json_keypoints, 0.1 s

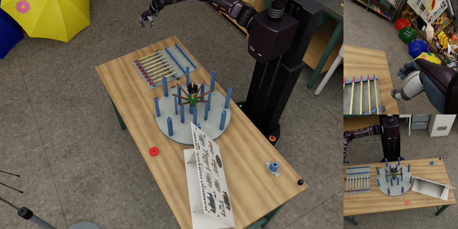R 484 -571 267, 6 3 -100, 67 -74 2, 35, tips 13 15 105, 20 64 106, 5 63 106, -8 34 55, -18 32 50. Base. Camera 1045 763 1310, -26 -52 -81, -85 52 -6
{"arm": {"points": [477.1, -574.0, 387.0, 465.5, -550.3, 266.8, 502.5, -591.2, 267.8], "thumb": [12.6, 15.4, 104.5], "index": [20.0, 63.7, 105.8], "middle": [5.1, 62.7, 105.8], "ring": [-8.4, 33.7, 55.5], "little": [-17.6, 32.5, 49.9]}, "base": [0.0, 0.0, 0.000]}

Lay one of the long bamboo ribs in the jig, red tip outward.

{"arm": {"points": [475.7, -578.3, 341.8, 479.2, -558.5, 222.1, 498.9, -589.4, 223.1], "thumb": [12.6, 25.0, 104.5], "index": [20.0, 54.4, 105.7], "middle": [5.2, 54.1, 105.7], "ring": [-8.5, 33.8, 54.7], "little": [-17.3, 32.4, 49.8]}, "base": [0.1, 0.1, 0.000]}
